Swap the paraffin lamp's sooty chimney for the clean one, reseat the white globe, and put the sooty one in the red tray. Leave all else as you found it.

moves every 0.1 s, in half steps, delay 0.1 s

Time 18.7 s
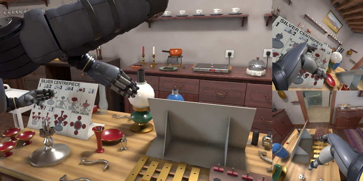C517 R487552436537576554583499444096t515488623i521606624m504606625r487607622l472604602e510485392 L384587513598514490487529405096t515512623i521394624m504394625r487393622l472396602e284565438

hold
L497490500499498504500
L494474505496494509500
L487454511493488517500
L482436514491484523500
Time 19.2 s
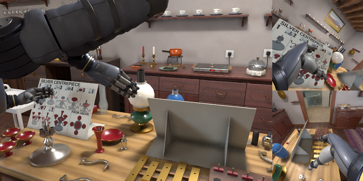C517 R488552436537576554583499444096t515488623i521606624m504606625r487607622l472604602e510485392 L382582514598521494489525404096t515512623i521394624m504394625r487393622l472396602e280561439

L481424516488482526500
L482422514487480528500m500501500r500501500
L483422517488480531500
L480422520488480531500t500499500i500501500l500501500
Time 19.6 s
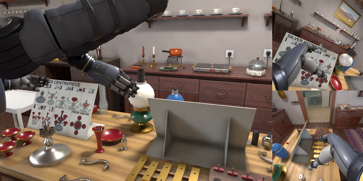C517 R487552436537575554583499444096t515488623i521606624m504606625r487607622l472604602e510485392 L378566518591540505499515401096t515512623i521394624m504394625r487394622l472396602e270543445

L476424527489478529500t500496501i500502501m500501500r500502500l500502501
L475426531489478529500t500485503i500509502m500506500r500504500l500503502
L475428534488480531500t500495501i500504501m500501500r500504500
L475430538488482531500t500493501i500505501m500501500r500506500l500505503
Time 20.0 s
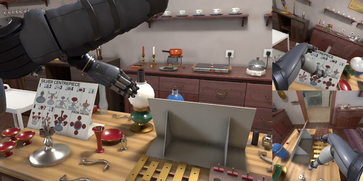C517 R487552436537575554583499444096t515488623i521606624m504606625r487607622l472604602e510485392 L372551525579560515513507401087t515502625i521401626m504398625r488398622l472398604e269527451

L474432543486482529500t500501499i500502499m500504500r500504500l500501501
L473432547486480529500t500494501i500503501m500503500r500505500l500504502
L472432552488480531500t500485501i500507501m500506500r500504500l500503501
L471434553488480531500t500498499i500504499m500506500r500505500l500504502e549468551
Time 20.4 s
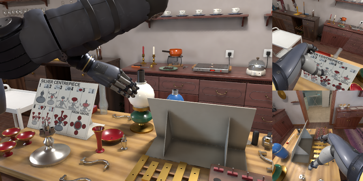C517 R487552436537575554583499444096t515488623i521606624m504606625r487607622l472604602e510485392 L366537535561577518526502403079t515497626i521405627m504401625r488404622l472403606e276522460

L471438553489480529500i500507499m500511500r500505500l500505502
L472440552489480529500t500504499i500500499m500506500r500505500l500504502
L477450542490482525500t500497500i500504500m500505500r500505500l500504501
L484462533493488517500i500502500m500501500r500505500l500503501
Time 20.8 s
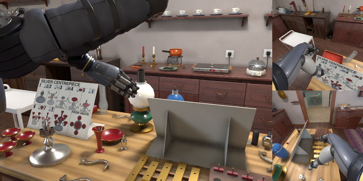C517 R488552436537575554583499444096t515488623i521606624m504606625r487607622l472604602e510484392 L359525545542589517539499408072t515496625i521410626m504410625r488410622l472410609e287514470

L489480519497492510500t500487500i500507500m500503500l500501500
Lt500498500i500502500m500503500
L497500500t500492500i500505500m500504500
Lt500504500i500499500m500501500l499496499
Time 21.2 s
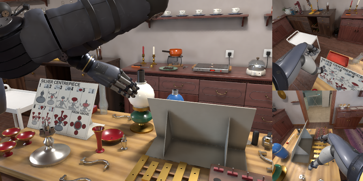C517 R487552436537576554583499444096t515488623i521606624m504606625r487607622l472604602e510484392 L357523548537591517542500409060t515489625i521415626m504414625r488413622l473415610e290512472

hold
B504500496
B515500487
B529499474
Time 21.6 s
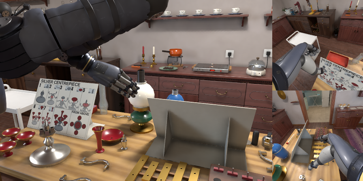C517 R489551436538575554582499443096t515488623i521606624m504606625r487607622l472604602e511484393 L360522549538591517540500409063t515492625i521414626m504414625r488413622l472410609e293512476

R507504508 L509506509 B542499462
L515508513 B552498454
B558497448
R500506503 L504504505500502500500 B561497444
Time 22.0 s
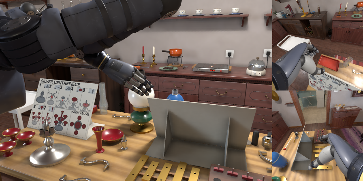C517 R506551438545575549574500433096t515488623i521606624m504606625r487607622l472604602e522484394 L395520568540591512528501404063t515492625i521414626m504414625r488413622l472410609e318513506

B559497450
B552498456
B542499463
B529499474
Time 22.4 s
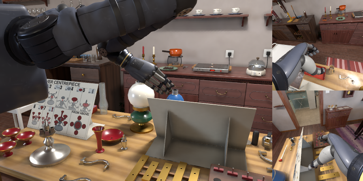C517 R525552445550576541565499424096t515488623i521606624m504606625r487607622l472604602e534485396 L432525589540591505514499401063t515492625i521414626m504414625r488413622l472410609e349513533

L490484480 B515500484
R483494483 L478484479
L480492490501498498500
hold
